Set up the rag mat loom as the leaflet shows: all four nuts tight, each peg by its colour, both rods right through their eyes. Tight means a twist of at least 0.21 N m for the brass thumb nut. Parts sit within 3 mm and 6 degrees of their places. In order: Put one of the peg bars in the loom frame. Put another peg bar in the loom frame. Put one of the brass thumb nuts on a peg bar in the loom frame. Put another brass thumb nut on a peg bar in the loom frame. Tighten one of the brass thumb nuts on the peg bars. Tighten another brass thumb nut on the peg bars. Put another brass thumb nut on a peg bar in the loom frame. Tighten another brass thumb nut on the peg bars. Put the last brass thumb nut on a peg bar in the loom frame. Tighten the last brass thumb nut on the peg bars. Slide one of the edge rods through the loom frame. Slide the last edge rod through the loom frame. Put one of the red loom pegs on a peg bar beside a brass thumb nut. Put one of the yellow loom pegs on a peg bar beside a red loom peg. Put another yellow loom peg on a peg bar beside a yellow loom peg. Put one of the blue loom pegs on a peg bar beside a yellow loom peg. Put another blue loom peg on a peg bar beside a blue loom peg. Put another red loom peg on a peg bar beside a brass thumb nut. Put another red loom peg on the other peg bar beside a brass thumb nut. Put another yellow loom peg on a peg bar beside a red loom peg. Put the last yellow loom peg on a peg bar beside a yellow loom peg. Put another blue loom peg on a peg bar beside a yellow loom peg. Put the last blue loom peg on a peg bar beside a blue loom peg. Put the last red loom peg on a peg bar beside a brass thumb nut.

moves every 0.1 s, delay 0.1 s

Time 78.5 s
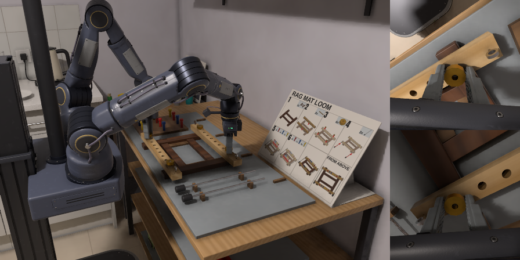C522 R531642552500600500522500598029e495552490 L449643590500600500545500590028e416516568

R499500499500556500500 L499501499500557500500
R499500499500556500500e495493508 L499501499500556500500
R499500499499557500500 L498501499500557500500
R499500499499557500500 L498501499500557500500
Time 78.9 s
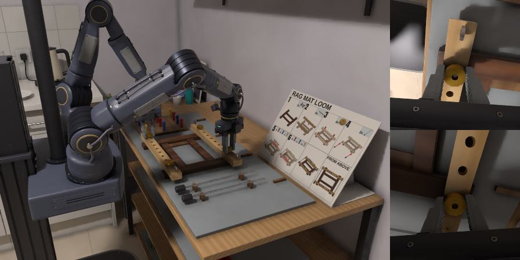C522 R531642552500600500588500548029e492549493 L449643590500600501597500526028e414515579

R499500499500556500500 L498501499500556501500
R499500499500555500500 L498501498500556501500
R499500499500557500500 L497501498499557501500
R499500499500556500500 L497501498499556501500
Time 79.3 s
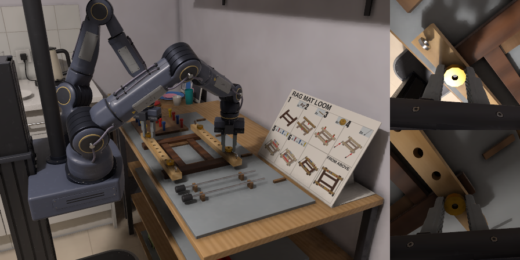C522 R531642552500600500595500467029e489545498 L450643590500600500584500446028e412515588

R499500499500556500500e495496511 L497501499500556501500
R499500499500557500500 L497501499500557500500
R499500499500555500500 L497501499500556500500
R499500499500556500500 L496501499500557501500
